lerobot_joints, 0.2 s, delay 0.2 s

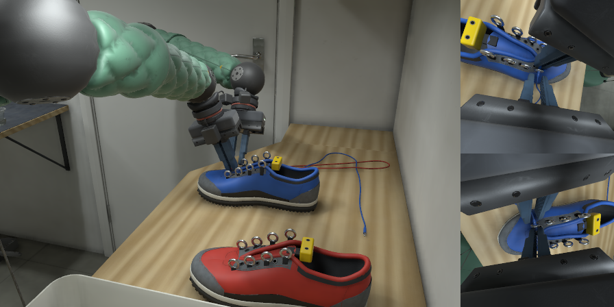R joints 102 5 -107 97 78 -71 13, 726 244 81, 35 5 -94, 93 -12 34, 4. L joints 89 63 -95 106 -63 65 -61, 734 283 76, -7 -55 -83, -99 12 0, 14. Torso joints 552. Base. Camera 862 -610 467, -15 91 -38, 99 15 -1
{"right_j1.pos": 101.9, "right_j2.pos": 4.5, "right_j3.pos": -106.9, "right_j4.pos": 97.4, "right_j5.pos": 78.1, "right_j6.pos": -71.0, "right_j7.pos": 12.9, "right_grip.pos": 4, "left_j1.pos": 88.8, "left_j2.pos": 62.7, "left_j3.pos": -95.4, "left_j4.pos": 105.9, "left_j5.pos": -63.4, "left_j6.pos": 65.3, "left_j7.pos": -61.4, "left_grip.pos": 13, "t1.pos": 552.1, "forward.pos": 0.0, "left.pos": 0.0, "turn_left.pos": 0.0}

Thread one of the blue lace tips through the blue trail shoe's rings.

{"right_j1.pos": 103.7, "right_j2.pos": 2.5, "right_j3.pos": -108.4, "right_j4.pos": 95.9, "right_j5.pos": 81.6, "right_j6.pos": -76.0, "right_j7.pos": 12.7, "right_grip.pos": 0, "left_j1.pos": 90.5, "left_j2.pos": 64.5, "left_j3.pos": -96.0, "left_j4.pos": 105.5, "left_j5.pos": -61.8, "left_j6.pos": 66.9, "left_j7.pos": -63.3, "left_grip.pos": 37, "t1.pos": 552.5, "forward.pos": 0.0, "left.pos": 0.0, "turn_left.pos": 0.0}
